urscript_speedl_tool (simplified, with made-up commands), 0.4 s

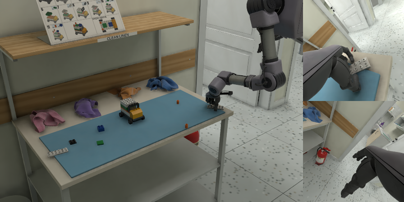R 737 697 2081, 0 100 0, -60 0 80, 96, tips 15 -12 123, 26 105 124, 5 106 125, -16 106 122, -40 102 103. L 363 928 1763, 0 100 3, -7 3 -100, 25, tips 16 -19 108, 23 -74 110, 5 -44 74, -11 -40 66, -27 -38 60. Base. Camera 935, -1 44 90, 100 1 0

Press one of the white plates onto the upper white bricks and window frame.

right: speedl(in_tool([0.000, 0.000, 0.000, 0.00, 0.00, 0.00]), a=5)
right: rq_move(0)
right: set_thumb([0.000, 0.000, 0.000])
right: set_index([0.000, 0.000, 0.000])
right: set_middle([0.000, 0.000, 0.000])
right: set_ring([0.000, 0.000, 0.000])
right: set_little([0.000, 0.000, 0.000])
left: speedl(in_tool([0.000, 0.000, -0.002, 0.00, 0.00, 0.00]), a=5)
left: rq_move(229)
left: set_thumb([0.000, -0.010, -0.001])
left: set_index([-0.001, 0.014, -0.002])
left: set_middle([0.000, 0.000, 0.000])
left: set_ring([0.000, 0.000, 0.000])
left: set_little([0.000, 0.000, 0.000])
set_base([0.000, 0.000, 0.000])
